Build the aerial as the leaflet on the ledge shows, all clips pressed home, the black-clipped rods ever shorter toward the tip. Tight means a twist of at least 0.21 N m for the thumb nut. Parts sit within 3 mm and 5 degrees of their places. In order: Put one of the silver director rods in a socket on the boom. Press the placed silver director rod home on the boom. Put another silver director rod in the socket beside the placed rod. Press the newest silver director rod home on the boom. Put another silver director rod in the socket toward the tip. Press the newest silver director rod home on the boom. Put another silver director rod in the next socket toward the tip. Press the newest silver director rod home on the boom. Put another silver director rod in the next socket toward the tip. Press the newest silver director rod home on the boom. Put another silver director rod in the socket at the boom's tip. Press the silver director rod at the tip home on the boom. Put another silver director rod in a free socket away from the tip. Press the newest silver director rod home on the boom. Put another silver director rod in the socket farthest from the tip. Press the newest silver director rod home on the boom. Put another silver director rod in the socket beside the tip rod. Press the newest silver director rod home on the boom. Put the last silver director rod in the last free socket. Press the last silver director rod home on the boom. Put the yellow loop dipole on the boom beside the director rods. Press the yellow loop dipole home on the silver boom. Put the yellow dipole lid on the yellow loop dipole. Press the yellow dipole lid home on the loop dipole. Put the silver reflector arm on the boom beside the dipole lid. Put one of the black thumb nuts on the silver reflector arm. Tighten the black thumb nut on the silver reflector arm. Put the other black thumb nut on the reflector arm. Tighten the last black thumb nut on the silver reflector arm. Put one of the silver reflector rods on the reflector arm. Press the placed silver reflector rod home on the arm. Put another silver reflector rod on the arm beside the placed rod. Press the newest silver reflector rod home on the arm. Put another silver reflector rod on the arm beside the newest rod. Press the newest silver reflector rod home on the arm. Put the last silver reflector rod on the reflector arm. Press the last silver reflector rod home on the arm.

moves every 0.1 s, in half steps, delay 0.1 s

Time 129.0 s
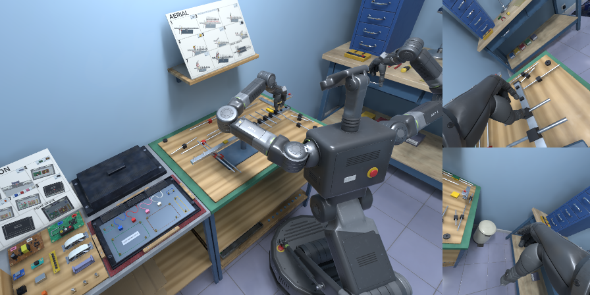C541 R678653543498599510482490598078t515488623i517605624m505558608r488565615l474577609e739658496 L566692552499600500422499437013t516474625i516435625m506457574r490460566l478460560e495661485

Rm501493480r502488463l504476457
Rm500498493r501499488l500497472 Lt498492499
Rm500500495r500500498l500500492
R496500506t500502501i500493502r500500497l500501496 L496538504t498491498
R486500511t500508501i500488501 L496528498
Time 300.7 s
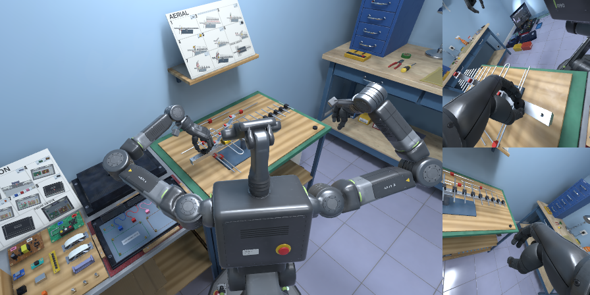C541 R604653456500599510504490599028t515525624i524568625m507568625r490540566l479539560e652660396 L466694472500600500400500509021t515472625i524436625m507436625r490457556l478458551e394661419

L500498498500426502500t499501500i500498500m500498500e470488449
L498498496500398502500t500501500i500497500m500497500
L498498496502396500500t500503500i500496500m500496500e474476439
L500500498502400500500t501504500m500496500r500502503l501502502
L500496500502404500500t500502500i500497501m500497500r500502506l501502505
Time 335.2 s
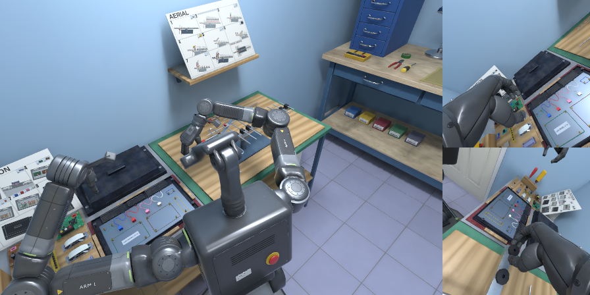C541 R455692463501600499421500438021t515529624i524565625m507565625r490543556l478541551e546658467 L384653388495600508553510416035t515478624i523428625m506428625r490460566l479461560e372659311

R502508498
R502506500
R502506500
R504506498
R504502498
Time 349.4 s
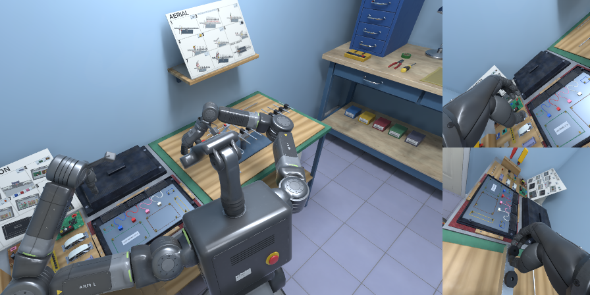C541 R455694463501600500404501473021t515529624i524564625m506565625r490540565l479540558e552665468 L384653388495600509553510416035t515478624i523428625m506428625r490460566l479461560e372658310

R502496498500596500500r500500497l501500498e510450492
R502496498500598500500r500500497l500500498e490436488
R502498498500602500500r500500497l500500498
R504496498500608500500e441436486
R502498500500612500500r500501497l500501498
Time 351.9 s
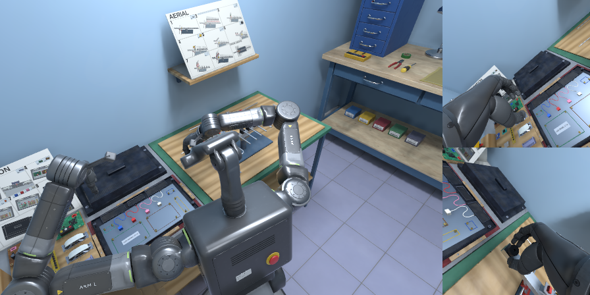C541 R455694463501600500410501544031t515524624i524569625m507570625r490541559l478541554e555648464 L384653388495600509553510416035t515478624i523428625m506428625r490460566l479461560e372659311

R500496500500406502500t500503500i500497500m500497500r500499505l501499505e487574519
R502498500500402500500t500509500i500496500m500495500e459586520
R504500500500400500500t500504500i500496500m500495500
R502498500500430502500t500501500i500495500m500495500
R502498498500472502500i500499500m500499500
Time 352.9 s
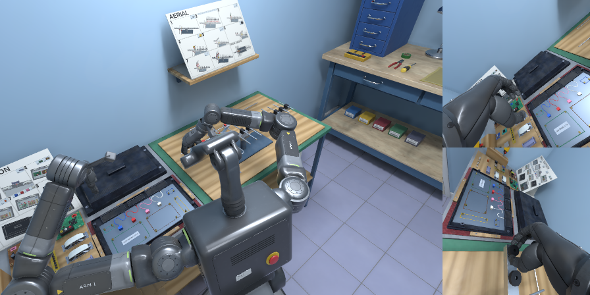C541 R455694463501600500400501490020t514530624i524566625m506566625r491540563l479539557e555662467 L384653388495600509553510416035t515478624i523428625m506428625r490460566l479461560e372658311

R502496498502600500500
R502496498500602500500r500500497l500500498e464444489
R502498500500606500500i498492497r500500497l500500498
R502498500500612500500
R502498500500616500500e403446476
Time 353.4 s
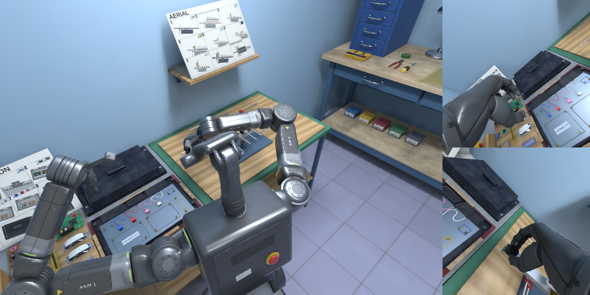C541 R455694463500600499431501573020t515530624i524565625m507565625r491540559l479540554e550650465 L384653388495600508553510416035t515478624i523428625m506428625r490460566l479461560e372659311

R502496500500616500500t502514496i499493498m499494497r499501499l500501498e401446468
R502496500500616500500t502515495m499493497e398454462
R502498500502606500500t501509498i499496499m500496499r500501499l500500499e408456455
R504496500502570500500t500503500i500499500m501499500r501500500l500499501
R504496500500520500500t500499500i500501500m501501500r501499501e481484485
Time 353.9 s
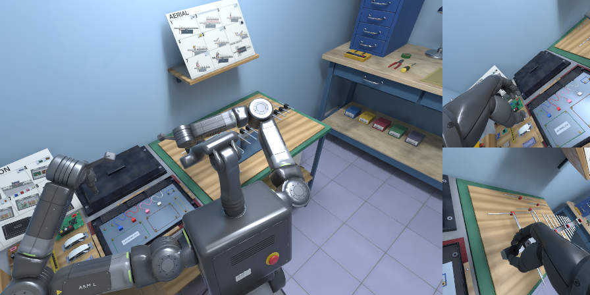C541 R455694463500600500526500596020t515529624i524565625m506564625r490541557l479541551e525637456 L383653388495600509553510416035t515478624i523428625m506428625r490460566l479461560e372658311

R504498500500458500500i500501500m500501500r500499501
R504498500500410500500t501499500i500502500m500502500
R504498500500388500500t500498500i500503500m500503500e597516530
R504498500500384500500t499497500i500503500m500503500
R502498498500384500500i500501500
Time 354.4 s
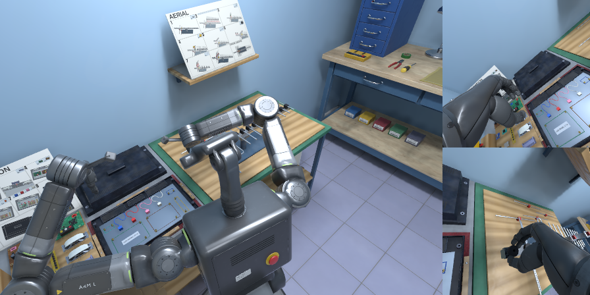C541 R455694463500600500487500599026t516526625i524567625m507567625r491540558l478540553e535637458 L384653388495600509553510416035t515478624i523428625m506428625r490460566l479461560e372658311

R502498498500386502500i500501500m500502500r500500502l501500502e591550523
R502498498500392502500r500500503l500500503
R502498498500398502500t500499500i500501500r500499503l500499503
R502498500498404502500r499501505l500499503
R500498500498408502500
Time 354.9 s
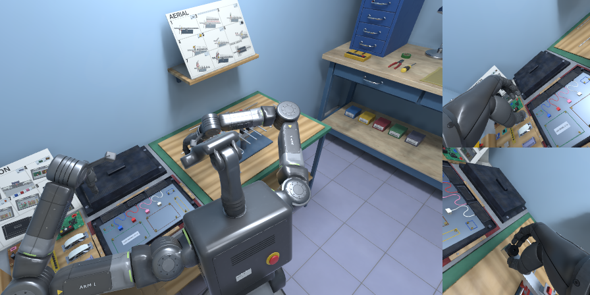C541 R455694463501600500410501543031t515524625i524569625m507570625r491539561l478539555e556649464 L384653388495600509553510416035t515478624i523428625m506428625r490460566l479461560e372658311

R500496500500406502500t500505500i500497500m500496500r500501504l500500503e481576519
R502498500500400500500t500506500i500491500m500495500r500500502e459582518
R504500500500402500500t500506500i500496500m500495500
R502498498500432502500t500500499i500495500m500495500
R502498498500478502500t500501500i500498500m500499500
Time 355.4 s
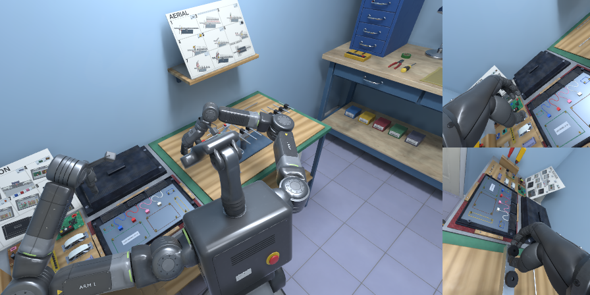C541 R455694463501600500409500459023t515527625i524565626m507566625r490540566l478539559e550666468 L384653388495600509553510416035t515478624i523428625m506428625r490460566l479461560e372658310

R504498500502538500500t500508498i499496499m500498499r500500499
R506498500502582500500t500516496i499495498m499496498r500500497l501501498
R504498500500598500500t501519494i498492497m499493497l501501497
R502498500500598502500t502517495i498491497m500492497r500500497e528452491
R502498500500596502500i498490497m500491496r500500497l501501498
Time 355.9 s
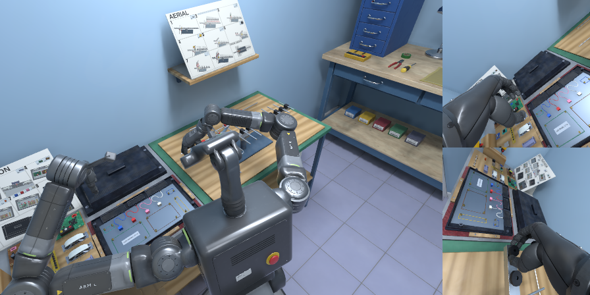C541 R455694463501600500400501493020t514530624i524565625m506565625r490540564l479539557e555663467 L384653388495600509553510416035t515478624i523428625m506428625r490460566l479461560e372658310

R502496500500598500500r500500497l501501498e488440488
R502498500500602500500r500500497l500500498
R502498500500608500500m500492497r500500497l500500498e439440486
R504496500500612502500
R502496500500616500500r500501498l500501498e405452478
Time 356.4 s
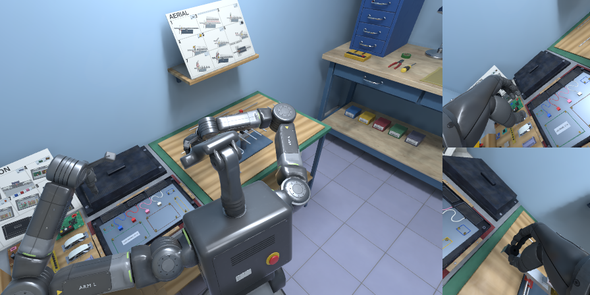C541 R455694463500600500433501574020t515530624i524564625m506564625r490540559l479540554e549648464 L384653388495600508553510416035t515478624i523428625m506428625r490460566l479461560e372658310

R502498500500616500500e399460472
R504498500500616500500e398446456
R504496500502602500500r500501499l500501499e414454455
R504496498502560500500
R506498500500520500500
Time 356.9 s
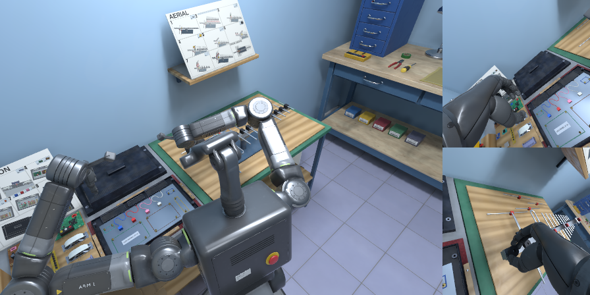C541 R455694463500600500528500596020t515529624i524564625m506564625r490541557l478541552e525636456 L383653388495600509553510416035t515478624i523428625m506428625r490460566l479461560e372658311

R506496500r499501499
hold
R504496498500500500500t500511497i499494498m500496498
R504498500500504500500t500503500i500499500m500499500r501500500e494490492
R504498500500494500500t500499500i500501500m500501500e502478488
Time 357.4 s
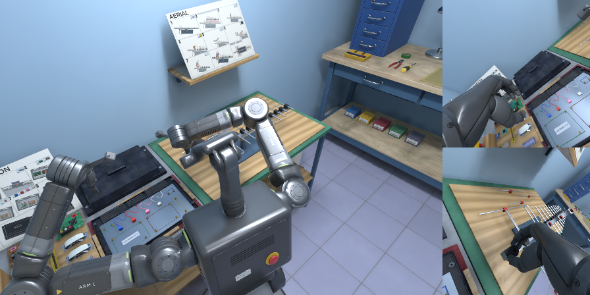C541 R455694463500600500537500593020t516529624i524564625m506564625r490542556l478542551e523636455 L384653388495600508553510416035t515478624i523428625m506428625r490460566l479461560e372658311

R504498500500450500500t500499500i500501500m500501500e538480501
R504498498500406500500t500499500i500502500m500502500
R504498500500386502500t499498500i500502500m500503500
R502498500498386502500t499496500i500504500m500504500
R502498498500386500500
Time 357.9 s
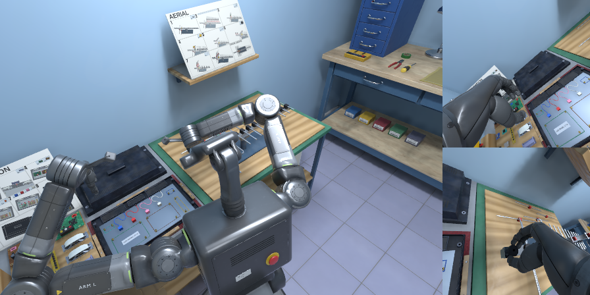C541 R456694463500600500484500599026t516526625i524567626m506567625r491542556l478542551e536635457 L384653388495600509553510416035t515478624i523428625m506428625r490460566l479461560e372658311

R500498498500386500500r499499502l500499501
R500498498500392502500m500501500r499498506l501498505e569556519
R502496500500402502500l500499504
R502496500500406502500l501498504
R502498500498406502500r500500502l501498503e507566518
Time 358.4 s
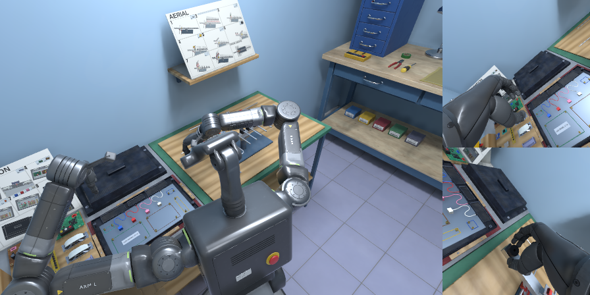C541 R455694463501600500409501541032t515523625i524570625m507570625r490540561l479540555e556648464 L384653388495600509553510416035t515478624i523428625m506428625r490460566l479461560e372659311

R502498500498404502500t500506500i499495500m500496500r500500504l500499504e479592523
R502498500500400500500m500490500l500500503e453592520
R502500500500406500500t500506500i500494500m500495500
R502498498500438502500t500505500i500494500m500501500
R504498498502484502500t500505498i500497499m500498499
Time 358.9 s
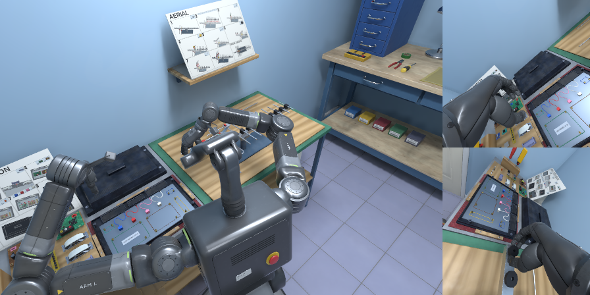C541 R455694463500600499409500458023t516527625i524566626m507564626r490540566l479539560e549667468 L384653388495600508553510416035t515478624i523428625m506428625r490460566l479461560e372659311

R506498498502542500500t500512496i499496498m500494498r500500498l500501498
R504500500500582500500t501514496i499495498r500500497l501500497
R504498500500598500500i499494498m499493498r500500497l501500497e544458492
R502498500500600500500t503514496i499493498m499492497r500500497l501501497
R502498498500598500500t503515496i499492498r500500497l501500497
